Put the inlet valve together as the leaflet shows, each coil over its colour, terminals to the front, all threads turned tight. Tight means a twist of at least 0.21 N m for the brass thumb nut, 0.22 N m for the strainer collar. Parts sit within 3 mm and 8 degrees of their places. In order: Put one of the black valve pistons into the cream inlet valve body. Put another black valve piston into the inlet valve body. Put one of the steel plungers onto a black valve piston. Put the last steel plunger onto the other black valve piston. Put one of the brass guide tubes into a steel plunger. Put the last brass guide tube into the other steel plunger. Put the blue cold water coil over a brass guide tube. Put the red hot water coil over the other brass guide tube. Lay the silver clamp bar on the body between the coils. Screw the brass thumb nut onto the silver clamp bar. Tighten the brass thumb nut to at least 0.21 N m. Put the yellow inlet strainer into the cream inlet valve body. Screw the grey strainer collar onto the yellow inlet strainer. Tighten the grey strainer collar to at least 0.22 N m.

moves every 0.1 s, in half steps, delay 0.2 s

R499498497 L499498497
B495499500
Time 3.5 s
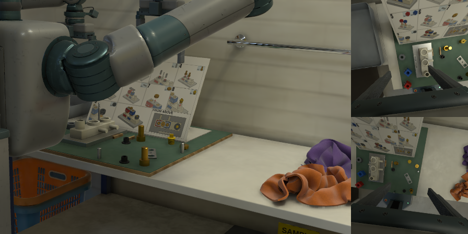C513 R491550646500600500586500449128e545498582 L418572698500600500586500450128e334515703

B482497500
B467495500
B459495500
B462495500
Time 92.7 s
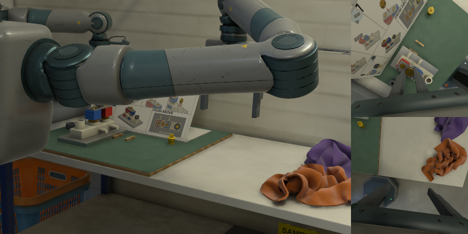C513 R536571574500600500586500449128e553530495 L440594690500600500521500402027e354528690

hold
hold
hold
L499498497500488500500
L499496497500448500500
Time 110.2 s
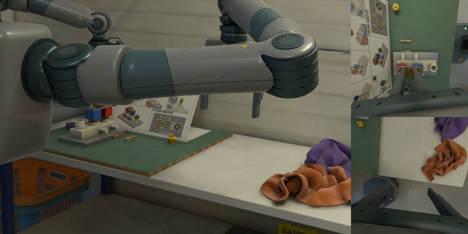C513 R536571574500600500586500449128e553530495 L439594690500600500466500406027e357505684

L498500499500550500500
L498500499500598500500
L497500498500634500500e494528510
L497500498500644500500
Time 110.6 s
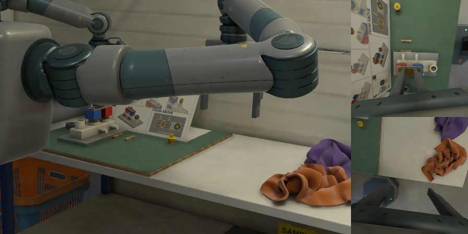C513 R536571574500600500586500449128e553530495 L439594690500600500453500412027e357507685

L497500498500644500500
L497500498500642500500
L497500498500640500500
L497500498500640500500e498526508
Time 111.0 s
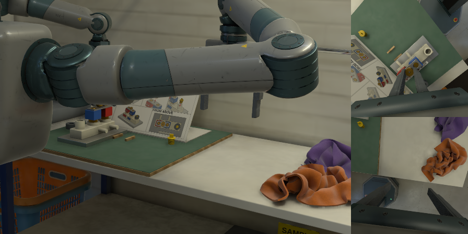C513 R536571574500600500586500449128e553530495 L440594690500600500401500487027e356511686

L497500498500640500500
L497500498500640500500
L497500498500638500500
L497500498500638500500e502522505
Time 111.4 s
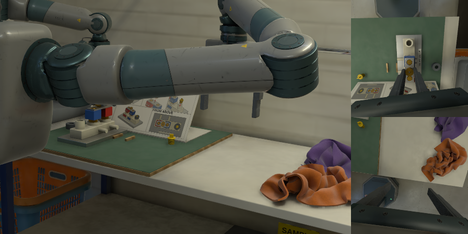C513 R536571574500600500586500449128e553530495 L440594690500600500425500566027e355516688

L497500498500640500500
L494500499500640500500
L494500499500640500500
L496500500500638500500e503518504
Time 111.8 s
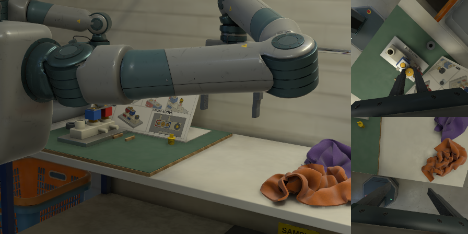C513 R536571574500600500586500449128e553530495 L440594690500600500488500599027e354519689

L496500500502638501500
L496500500502640501500
L496500500502640501500
L496500500500640500500
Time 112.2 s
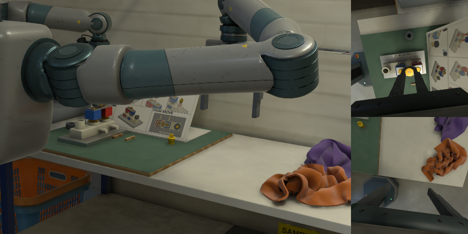C513 R536571574500600500586500449128e553530495 L440595690500600500573500568027e354522689

L496500500500638500500e501516503
L496500500500638500500
L496500500500640500500
L496500500500640500500
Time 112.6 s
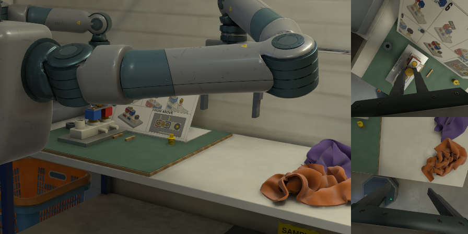C513 R536571574500600500586500449128e553530495 L440595690500600500600500501027e354525690

L497500501500640500500e502510501
L497500501500640500500
L497500501500634500500
L497500501500596500500
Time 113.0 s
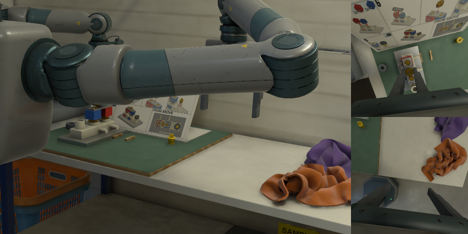C513 R536571574500600500586500449128e553530495 L439595690500600500567500426027e354527690

L497500501500552500500
hold
hold
hold
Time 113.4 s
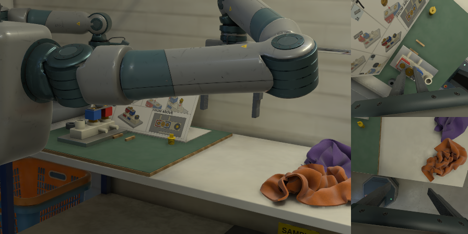C513 R536571574500600500586500449128e553530495 L439595690500600500521500402027e354529690

L498500499500500500511
hold
hold
hold
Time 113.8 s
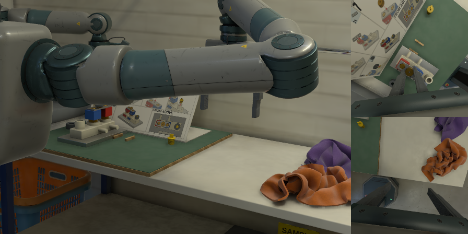C513 R536571574500600500586500449128e553530495 L439595690500600500520500402038e354529690

L497496498500494500500
L497498498500456500500
L498498499500412500500
L498498499501378498500e501488498
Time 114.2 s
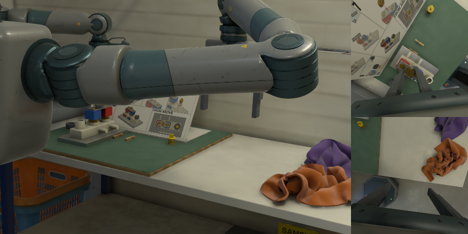C513 R536571574500600500586500449128e553530495 L439595690500600500526500404038e354529690

L498498499501366498500
L496498500500362500500
L497498501500360500500
L497498501500360500500e504484497
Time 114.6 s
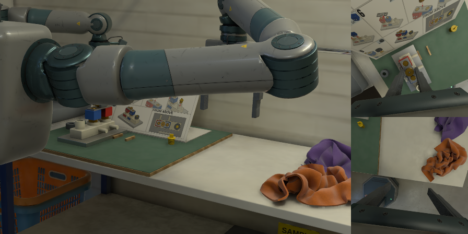C513 R536571574500600500586500449128e553530495 L439595690500600500580500440038e354527690

L498498499500360500500
L497498498498360499500
L497498498499360497500
L498498499501362498500e502484497
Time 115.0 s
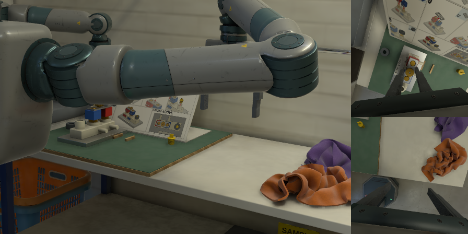C513 R536571574500600500586500449128e553530495 L439595690499600500598500520038e354524689

L498498499500362500500
L498498499500362500500
L498498499500360500500
L497498501500360500500e505482496
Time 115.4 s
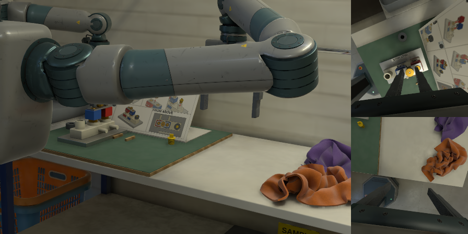C513 R536571574500600500586500449128e553530495 L439595690500600500551500586038e354521689

L497498501500360500500
L498498499500360500500
L498498499501362498500
L498498499501362498500e506478494
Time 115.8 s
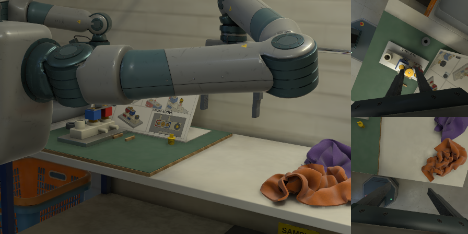C513 R536571574500600500586500449128e553530495 L439595690500600500469500595038e355518688

L497500498500362500500
L497498498500360500500
L497498498500360500500
L498498499500360500500e509474491
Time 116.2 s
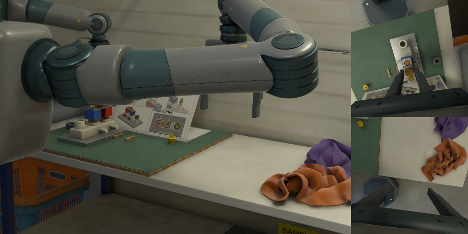C513 R536571574500600500586500449128e553530495 L439595690500600500405500531038e355514687

L498498499500358500500
L498498499500356500500
L497498501500356500500
L497498501500358500463
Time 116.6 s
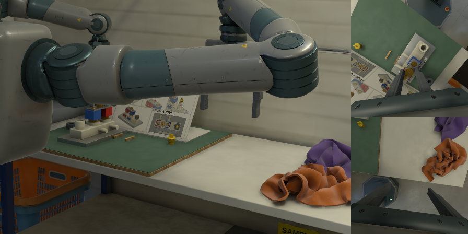C513 R536571574500600500586500449128e553530495 L439595690500600500409500459038e356509686

L497498501500394500500
L498498499500440500500
hold
hold
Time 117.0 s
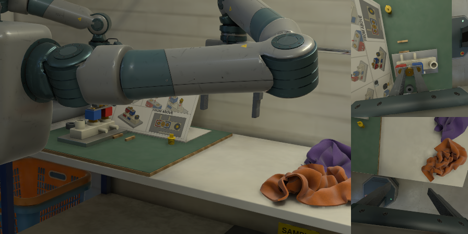C513 R536571574500600500586500449128e553530495 L439595690500600500465500406027e357506684

hold
L498498499500550500500e501508503
L498498499500598500500
L498498499500636500500
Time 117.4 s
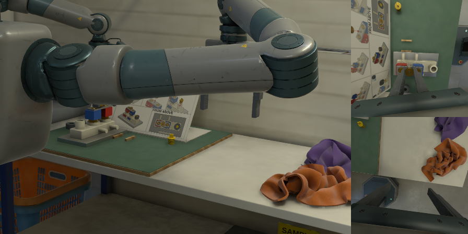C513 R536571574500600500586500449128e553530495 L439595690500600500466500406027e357506684

L497498498500644500500
L497498498500644500500e497528510
L497498498500642500500
L497498498500640500500
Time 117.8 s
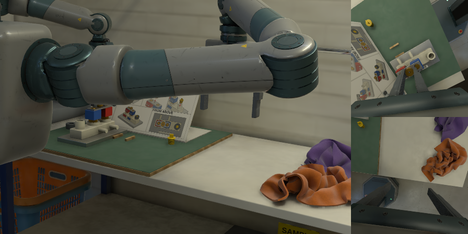C513 R536571574500600500586500449128e553530495 L439595690500600500410500457027e356511686

L497498498500640500500
L497498498500640500500
L497498498500640500500e499524506
L497498498500640500500
